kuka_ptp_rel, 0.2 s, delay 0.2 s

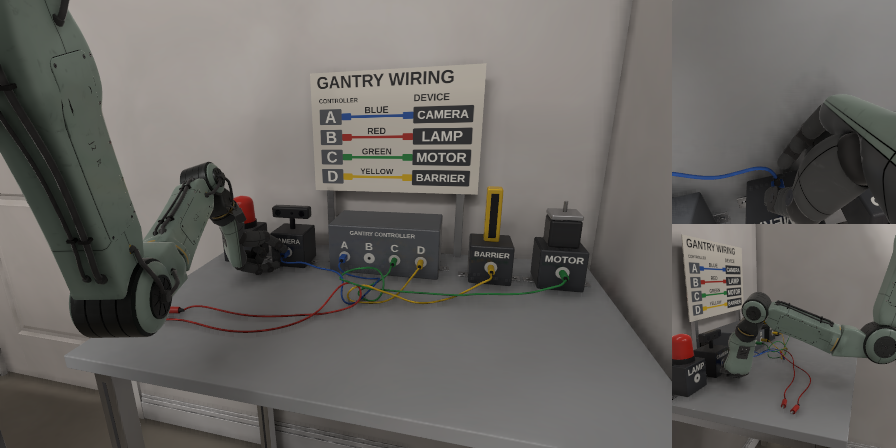R joints -17 7 104 -17 -85 -119, 620 41 46, 74 -54 -41, -15 46 -88, 13, tips 20 34 148, 21 79 150, 8 53 88, -13 48 80. Torso joints 666. Base. Camera -196 -396 398, 90 31 -29, 32 -95 -3

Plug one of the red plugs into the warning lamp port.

PTP_REL {A1 3.61, A2 -0.94, A3 3.07, A4 8.32, A5 -0.70, A6 -0.28}
GRIP(12.9)
